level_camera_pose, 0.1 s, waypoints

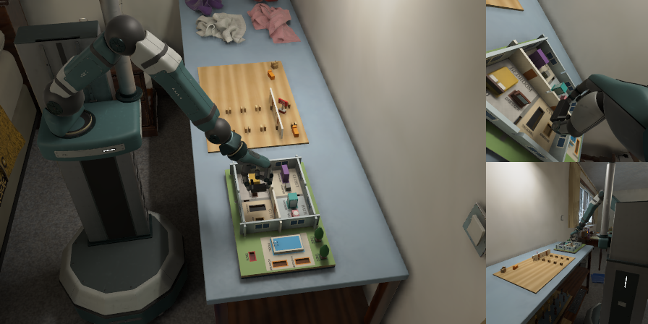R 53 1094 945, 5 95 -30, 99 -1 13, 27, tips 15 18 124, 15 76 125, 6 45 62. Base. Camera 1214, 0 72 69, 100 0 0
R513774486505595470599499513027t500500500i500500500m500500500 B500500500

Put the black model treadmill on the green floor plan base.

R513775485505595471599499513012t501512498i501490498
